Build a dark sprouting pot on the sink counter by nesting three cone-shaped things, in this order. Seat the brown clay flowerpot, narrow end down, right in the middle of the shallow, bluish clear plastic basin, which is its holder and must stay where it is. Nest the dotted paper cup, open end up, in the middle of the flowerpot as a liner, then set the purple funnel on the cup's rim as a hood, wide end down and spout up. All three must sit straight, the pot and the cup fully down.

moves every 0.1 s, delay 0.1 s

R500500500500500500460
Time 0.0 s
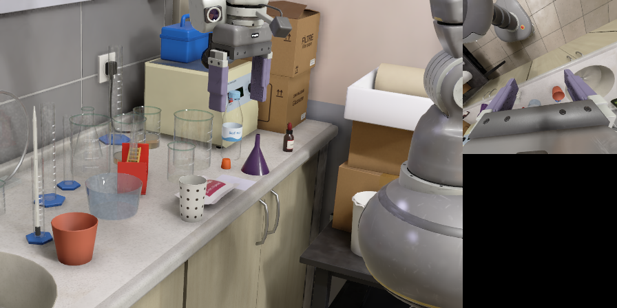C519 R507577538500600500434500424094e580478553

R496503503500500500460
R489508508500500501460
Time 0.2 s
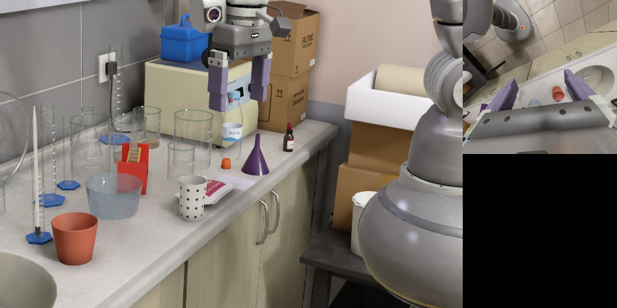C519 R507577538500600500434500424094e580478553

R479517515
R469524522500500502460
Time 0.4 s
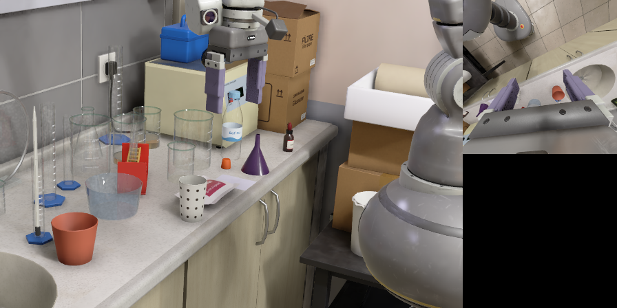C519 R505579540499600500434500424079e578479553

R462530527500500504464
R458533529501500505500
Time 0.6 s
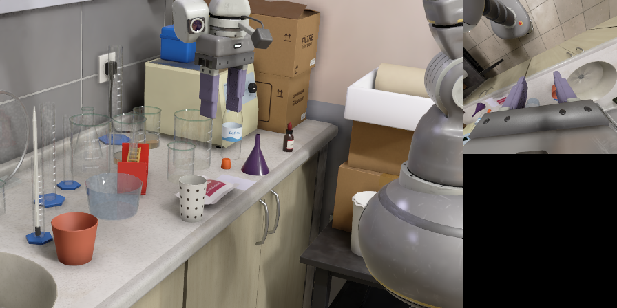C519 R497586545498600500435499424039e569482555

R457534530501501505500
R456535530501501506500
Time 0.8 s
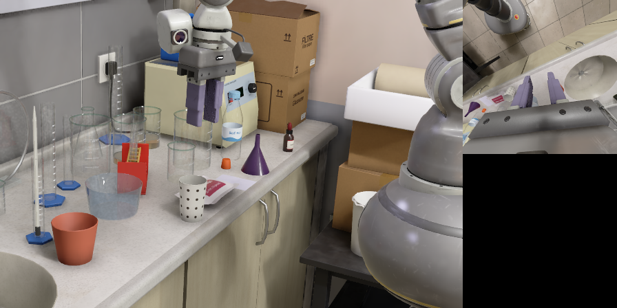C519 R491591549496600501435498424032e565484556

R456535530500501506500
R457535530500500507500
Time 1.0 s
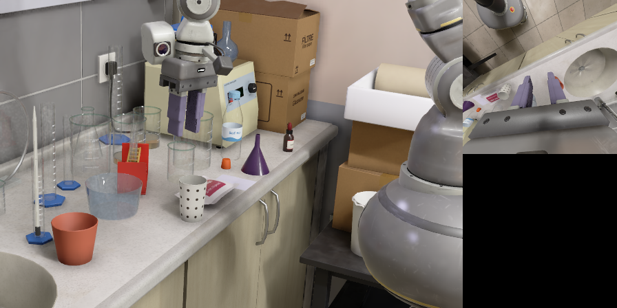C519 R483597555493600501434496425032e557488558

R458535529501500507500
R458536529501500507500
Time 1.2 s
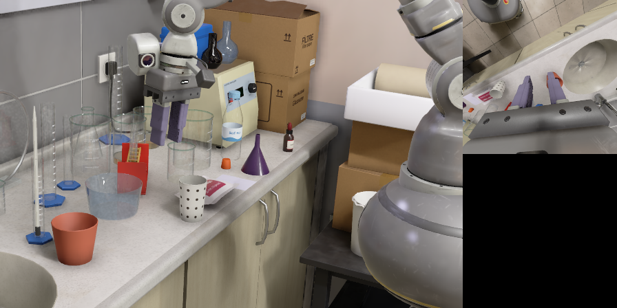C519 R475604561489599501434493425032e550493561

R458537529501500506500
R458538529500501506500
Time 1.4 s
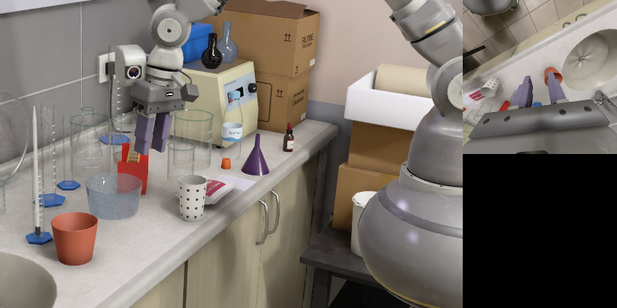C519 R465613568485599502435491425032e540502565

R459539529500501506500
R460539527501501506500
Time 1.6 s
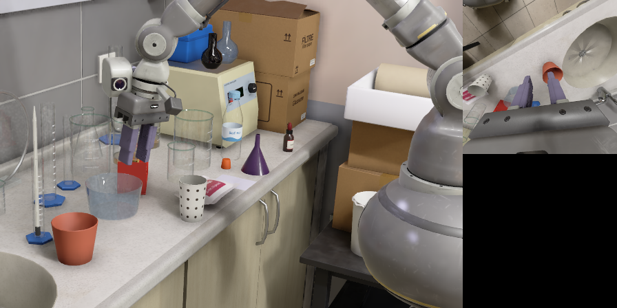C519 R459618572483598502434490425032e537506566

R461541527501500506500
R462542525501500505500
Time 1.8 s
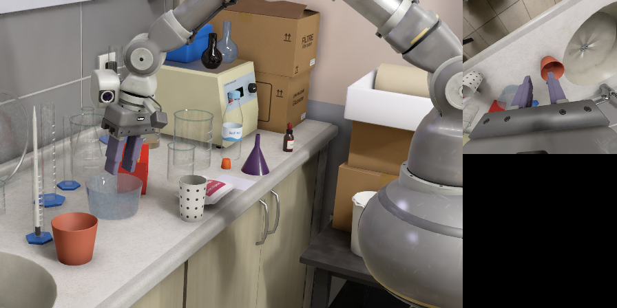C519 R450628578479598502435488425032e528518571

R466544524500500504500
R471544520
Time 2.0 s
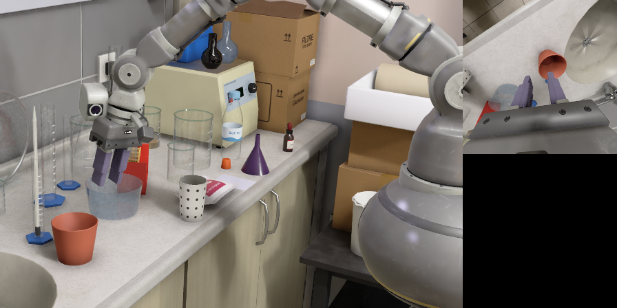C519 R445634582478597503435487425032e526523572

R479539514500500503500
R487530508
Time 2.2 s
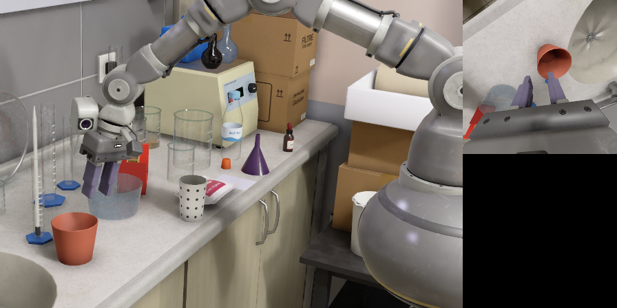C519 R440642586477597502435486425032e522533575

R494517504
R498507501
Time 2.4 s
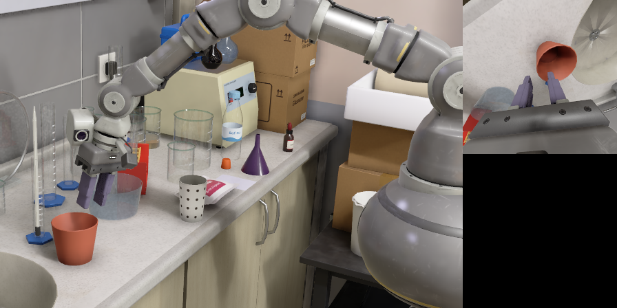C519 R437648587475597502435485425032e519541576

hold
hold
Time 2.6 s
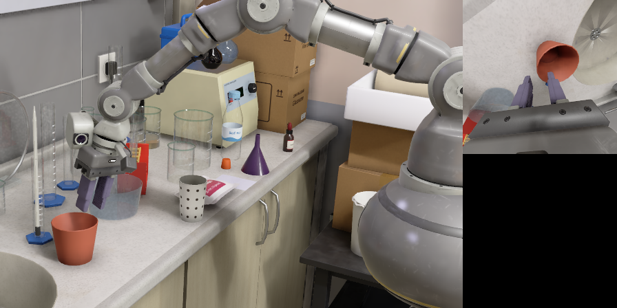C519 R437649587475597503435485425032e519541576

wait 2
R501501499
R503506497
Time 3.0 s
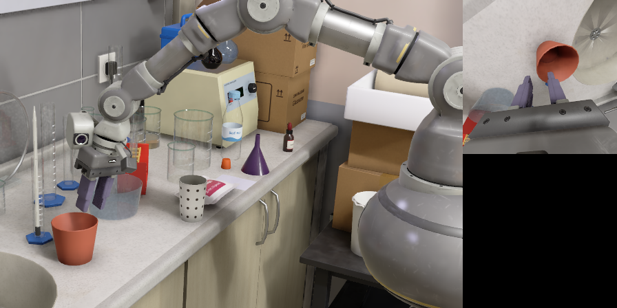C519 R437649587475597503435485425032e519541576

R504513494
R503516494
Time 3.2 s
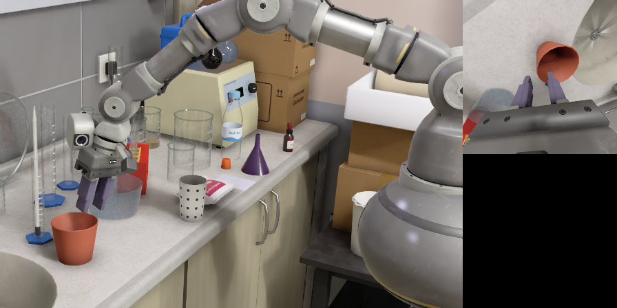C519 R438650587475597503435485425032e519541576

R501516495
hold
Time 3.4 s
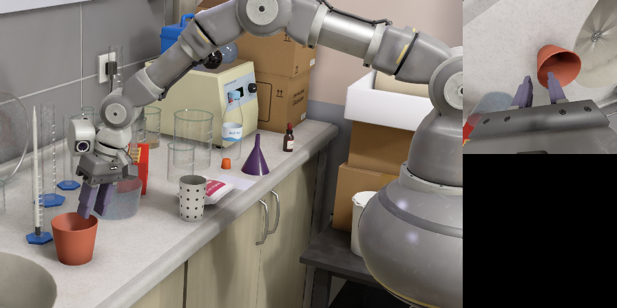C519 R438653586475597503435485425032e518543575

R500504499
hold
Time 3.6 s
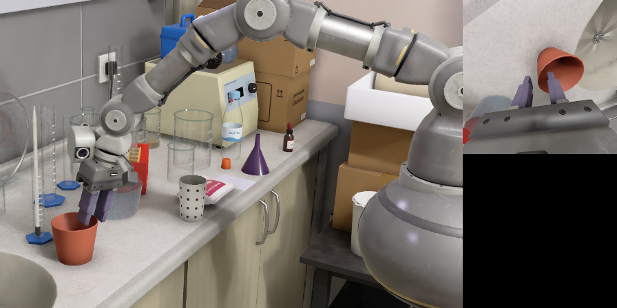C519 R438655585475597503435485425032e518545575

hold
R500500500500500500468
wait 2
